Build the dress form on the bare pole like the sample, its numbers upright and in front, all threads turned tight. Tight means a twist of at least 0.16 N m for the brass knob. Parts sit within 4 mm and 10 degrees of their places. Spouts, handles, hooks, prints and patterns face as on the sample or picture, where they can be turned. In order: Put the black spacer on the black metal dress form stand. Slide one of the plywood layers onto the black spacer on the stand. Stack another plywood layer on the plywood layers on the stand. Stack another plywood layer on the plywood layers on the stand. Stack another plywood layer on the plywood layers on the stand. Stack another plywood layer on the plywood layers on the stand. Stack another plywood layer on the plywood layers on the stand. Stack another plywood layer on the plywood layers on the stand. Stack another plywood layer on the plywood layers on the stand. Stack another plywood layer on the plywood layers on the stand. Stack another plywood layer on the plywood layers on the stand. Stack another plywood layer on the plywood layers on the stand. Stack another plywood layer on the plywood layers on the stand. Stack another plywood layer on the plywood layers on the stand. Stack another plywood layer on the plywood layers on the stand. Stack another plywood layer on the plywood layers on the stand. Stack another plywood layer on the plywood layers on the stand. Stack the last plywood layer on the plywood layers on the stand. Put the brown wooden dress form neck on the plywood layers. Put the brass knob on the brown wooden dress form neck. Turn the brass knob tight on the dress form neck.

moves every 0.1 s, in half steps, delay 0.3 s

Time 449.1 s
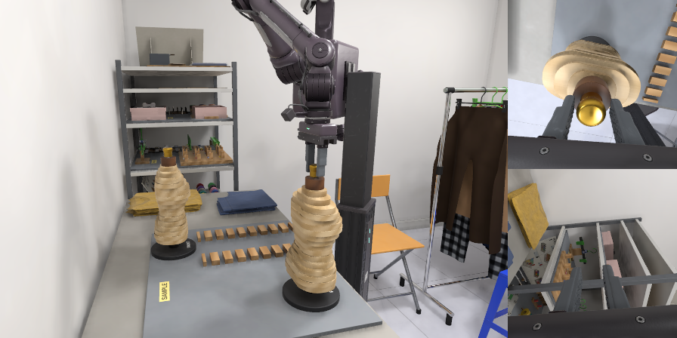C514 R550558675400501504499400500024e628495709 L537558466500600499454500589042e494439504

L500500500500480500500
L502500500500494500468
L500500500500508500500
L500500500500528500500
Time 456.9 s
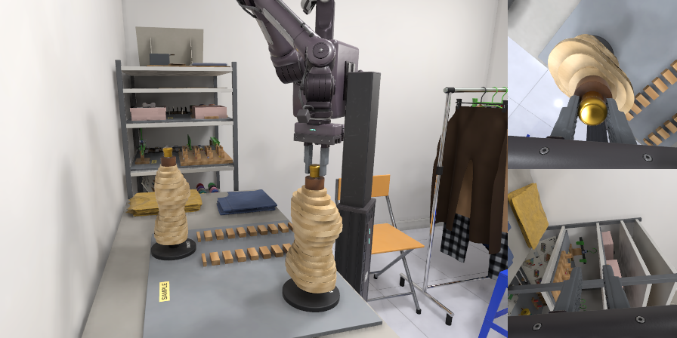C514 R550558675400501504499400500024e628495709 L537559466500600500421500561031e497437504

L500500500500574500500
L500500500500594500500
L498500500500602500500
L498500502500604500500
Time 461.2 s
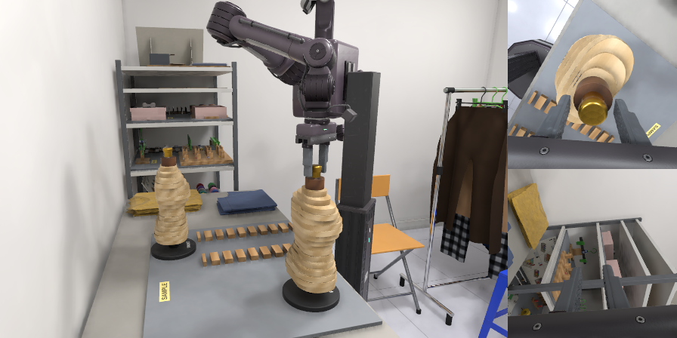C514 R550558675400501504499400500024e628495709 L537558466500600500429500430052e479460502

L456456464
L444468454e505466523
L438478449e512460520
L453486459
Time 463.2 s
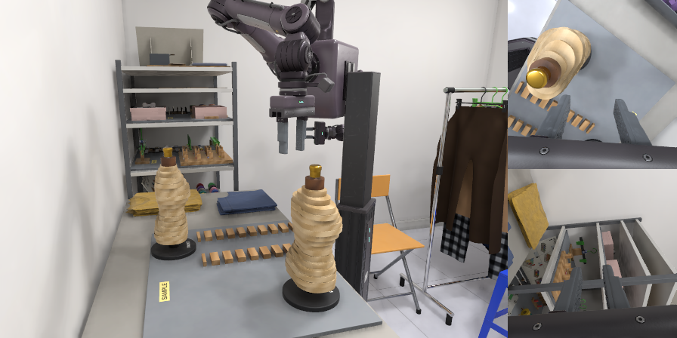C514 R550558675400501504499400500024e628495709 L520541453500600500429500430052e479448510

done
